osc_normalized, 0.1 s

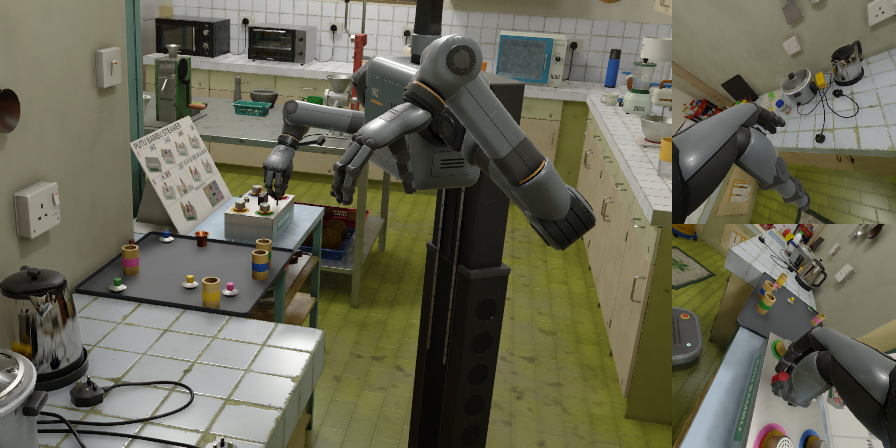R 177 -570 121, 4 0 -100, 77 64 3, 12, tips 17 31 123, 25 59 124, 6 61 124, -13 42 57. L 381 471 458, 0 0 -100, -100 0 0, 96, tips 17 13 122, 29 -106 123, 6 -107 125, -18 -107 121. Base. Camera 879 1476 791, -38 -87 -33, -92 38 5

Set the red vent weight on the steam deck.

[0.003, -0.003, -0.017, 0.001, -0.006, 0.000, 1.00, 0.000, 0.000, 0.000, 0.000, 0.000, 0.000, 0.000, 0.000, 0.000, 0.000, 0.000, 0.000, 0.000, 0.000, 0.000, 0.000, 0.000, 0.000, -1.00, 0.000, 0.000, 0.000, 0.000, 0.000, 0.000, 0.000, 0.000, 0.000, 0.000, 0.000, 0.000, 0.000, 0.000, 0.000]
